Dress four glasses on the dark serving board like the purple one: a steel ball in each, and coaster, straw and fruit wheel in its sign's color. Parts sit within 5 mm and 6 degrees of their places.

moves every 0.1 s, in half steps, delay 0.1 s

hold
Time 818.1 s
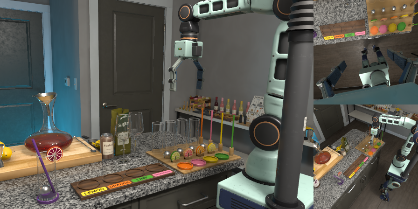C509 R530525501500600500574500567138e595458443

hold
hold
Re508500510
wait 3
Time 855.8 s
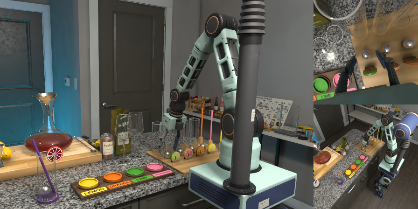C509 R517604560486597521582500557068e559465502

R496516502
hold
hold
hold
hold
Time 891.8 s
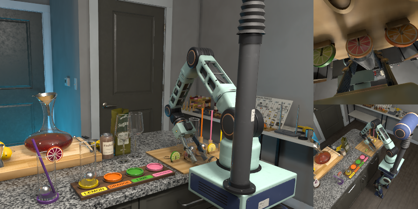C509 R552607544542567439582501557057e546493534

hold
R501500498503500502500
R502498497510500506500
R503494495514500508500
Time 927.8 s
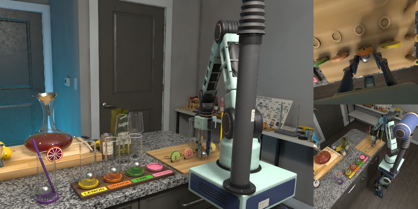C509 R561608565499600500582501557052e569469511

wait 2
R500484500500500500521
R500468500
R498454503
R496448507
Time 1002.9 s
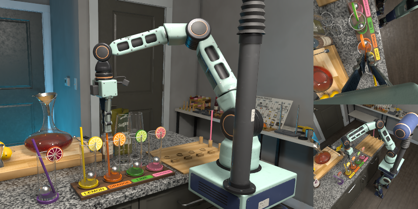C509 R455562494504600503557500418006e537472502

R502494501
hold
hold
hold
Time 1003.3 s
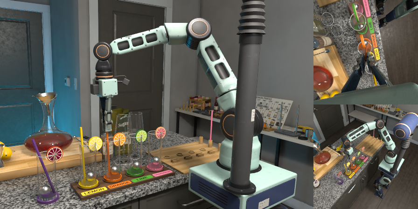C509 R455561495504600503557500418008e538472502

R498500499501500498500
R498502499
R498504499501500498500
R501504498
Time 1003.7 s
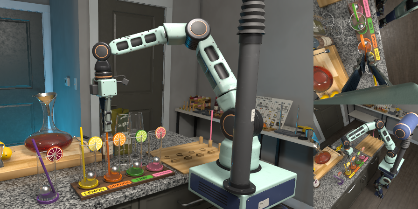C509 R454561494505600504557500418007e537473502

hold
hold
hold
R500500500500500500517
hold
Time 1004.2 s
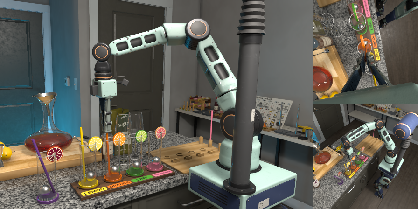C509 R455561494505600504557500418006e537473502

hold
hold
hold
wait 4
Re499492478
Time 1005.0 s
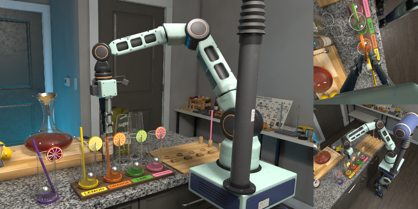C509 R455561494505600504557500418024e537473502

Re498484461
Re498484457
Re499486460
Re496488463
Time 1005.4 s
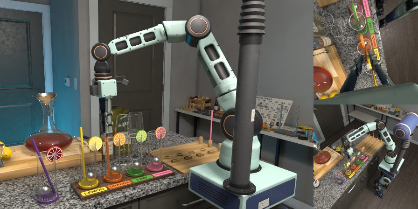C509 R455562494505600504557500418024e536470496

Re496490463
Re497492466
Re497494466
R500492500e498492468
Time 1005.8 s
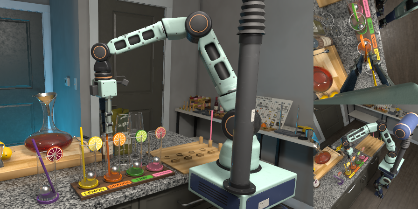C509 R455562494505600504557500418024e536468488

R500464500e506492478
R507436504
R535436519
R567454536
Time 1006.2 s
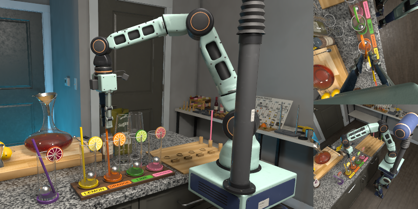C509 R455554495505600504557500418024e537466483

R586476547499500502500
R593494551
R593502551
R593502551
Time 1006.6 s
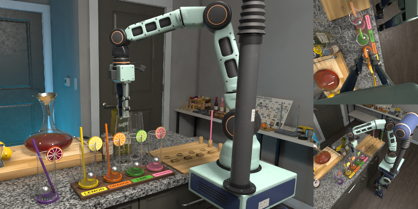C509 R472548504504600503557501418024e552460479

R595500552
R593500551500500500500
R590502552
R592502553498500499500
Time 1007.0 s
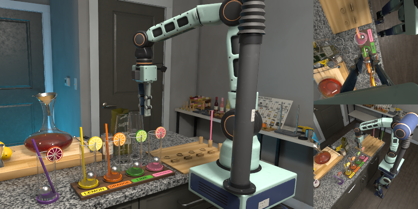C509 R492548516503600503557501418024e565458472

R595502552
R593500551500500500500
R593500551e529500487
R595502552500500500500e525500494
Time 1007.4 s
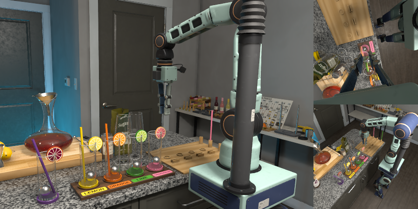C509 R512549527502600502557500418024e572457467

R592502553e516500496
R595500555
R596500553
R593502551500500500500
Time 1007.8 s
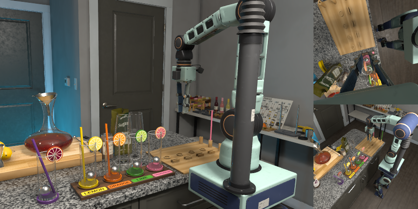C509 R532549539501600501557500418024e577457465

R593502551
R595502552
R595500552
R593502551498500499500
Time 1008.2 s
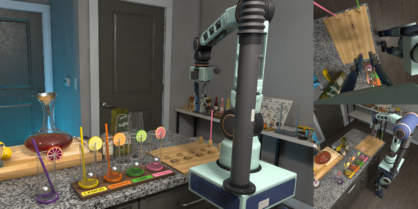C509 R553549550500600501557501418024e576457468

R594502554
R594502554500500500500
R595500552
R593500551
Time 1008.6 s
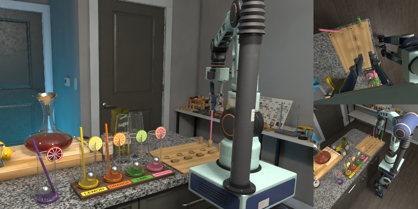C509 R573550562499600499557500418024e573458477

R590504552
R590510552
R571526540
R547538526
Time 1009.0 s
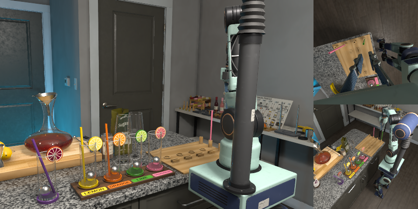C509 R593551574499600499557500418024e570461491

R522526511
R507510504
hold
R498500499500500500500
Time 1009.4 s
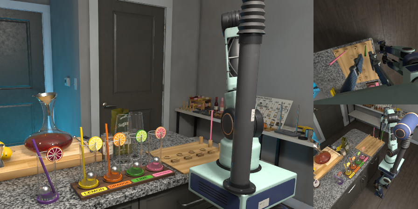C509 R600556577499600500557500418024e570463498

hold
R499504502
R496526502
R493550503
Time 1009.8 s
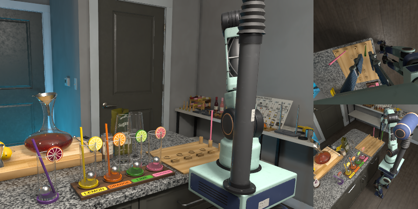C509 R599557577499600500557500418024e570463498

R495550504
R497536501
R500520500
hold
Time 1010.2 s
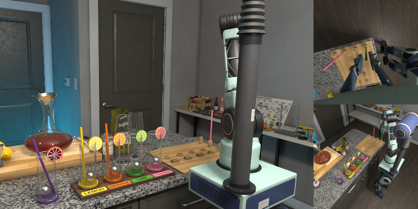C509 R598566577499600499557500418024e569464501

hold
hold
R500498500500500500476
hold
R500500500
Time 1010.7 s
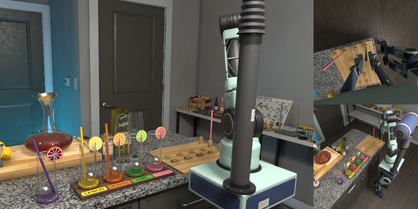C509 R599566578499600500557500418017e569464502

hold
hold
hold
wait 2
R500466500
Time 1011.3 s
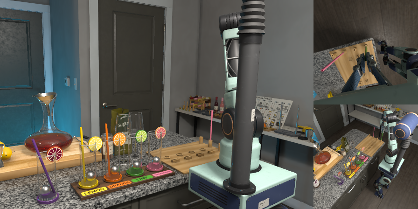C509 R599566578499600500557500418006e569464501

R498428499
R491406492
R480408486
R453426474
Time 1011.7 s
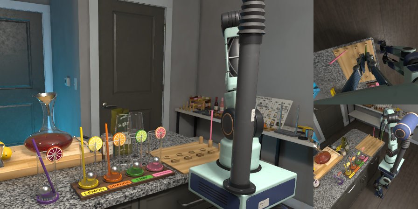C509 R598554577500600500557500418006e570462497

R426448460
R410466451
R410470451
R409472450
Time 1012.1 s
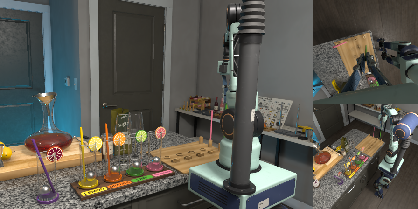C509 R584541569500600500557500418006e571459483

R409472450
R409472450
R409472450
R409474450
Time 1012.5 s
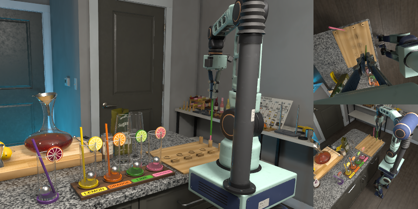C509 R564535558500600500557500418006e575457471

R410472451
R409472453
R412472452
R410472451
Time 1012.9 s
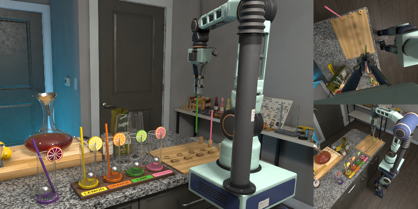C509 R545529547500600500557500418006e577457465

R410472451
R408472452
R406472451
R410472451
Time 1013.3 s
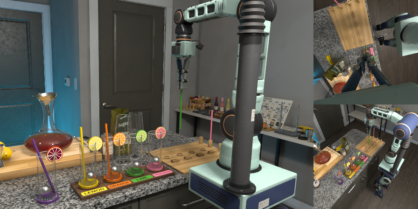C509 R525522536500600500557500418006e577457465

R410472451
R412472452
R408472452
R409476453
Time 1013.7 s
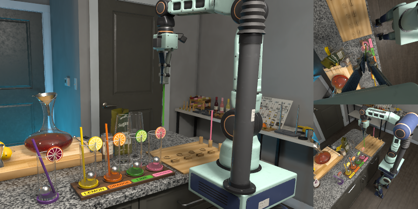C509 R506516525500600500557500418006e572457468

R410480451
R412496452
R416518454
R441544470
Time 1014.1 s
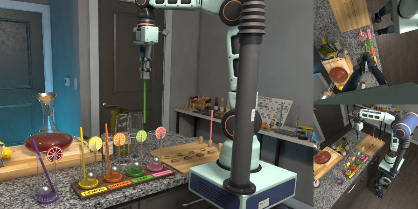C509 R486512514501600500557500418006e563458474

R472558485
R493542496
hold
hold
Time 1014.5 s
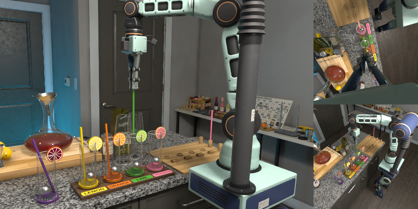C509 R478522510500600500557500418006e559459475

hold
R496536502499500502500
R496574502
R495594501500500500500
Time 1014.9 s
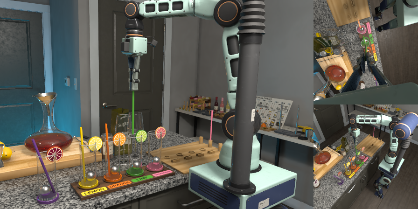C509 R478525510499600500557500418006e559459475

R494602499503500499500
R492606498
R493604496503500499500
R493582496502500497500
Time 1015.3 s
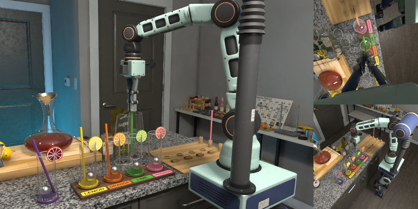C509 R477547510500600500557500418006e557459476

R493556496503500495500
R495536497505500496500
R495522497504500498500
R498510499
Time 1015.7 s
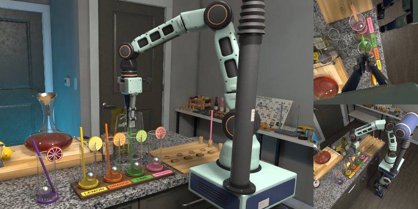C509 R475561509503600503557500418006e551461479

hold
hold
R500504500500500500517
hold
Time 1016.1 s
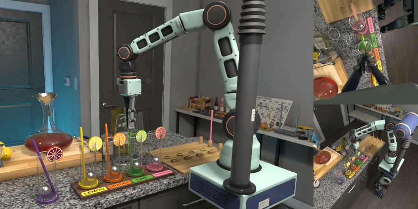C509 R475561509504600504557501418006e551461479

hold
hold
hold
R500500500
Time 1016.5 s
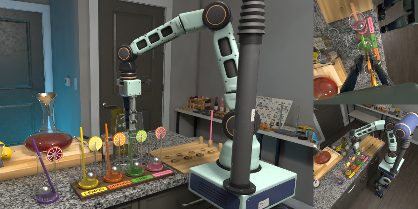C509 R475562508504600504557501418024e551461479

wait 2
R500464500
R507432504
R531432526
R555456552
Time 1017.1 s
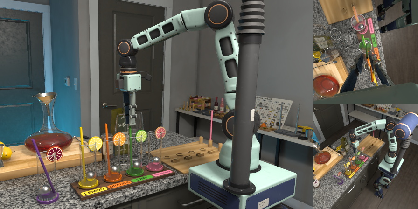C509 R476555509503600504557501418024e553460478

R569478567498500499500
R576494571
R578500572499500502500
R578502572
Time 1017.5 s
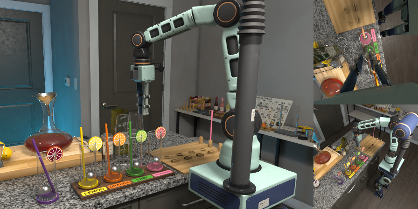C509 R490549522503600503557500418024e561459476

R580502573
R577502574
R577502574500500500500
R578500572
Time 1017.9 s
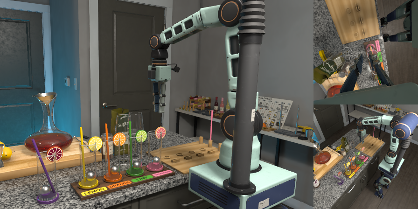C509 R506549538502600502557501418024e565458476

R578500572
R579502575500500500500
R579502575
R578502572
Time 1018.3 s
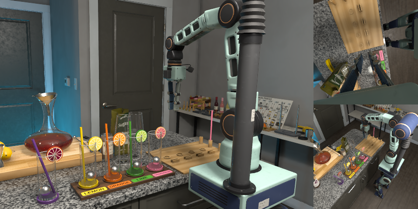C509 R523549555501600501557500418024e565458480

R576500571500500500500
R578500572
R580502573
R578502572500500500500
